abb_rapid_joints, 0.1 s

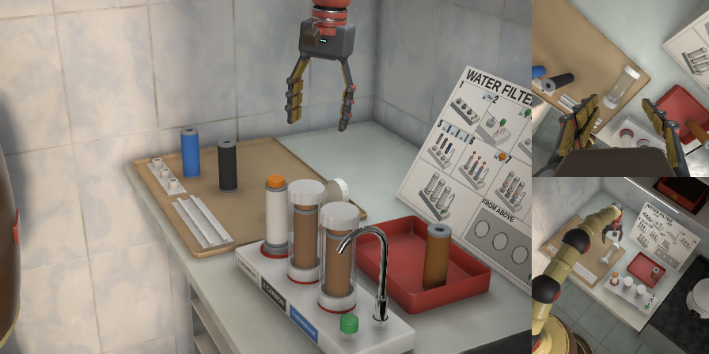R joints -19 56 19 51 1 59 -33, 740 250 1001, -10 -2 -100, 79 -61 -6, 84. Torso joints 426. Base. Camera 329 -956 1471, 22 88 -42, 97 -25 -1
MoveAbsJ [-19.1,56.5,19.3,50.6,0.7,58.9,-33.4], vmax, fine, tool0;
g_MoveTo 83.6;
Set_torso [425.7];
Set_base [0.0,0.0,0.0];

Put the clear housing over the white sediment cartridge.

MoveAbsJ [-19.0,61.5,16.5,45.6,0.9,62.4,-24.6], vmax, fine, tool0;
Set_base [0.0,0.1,0.0];
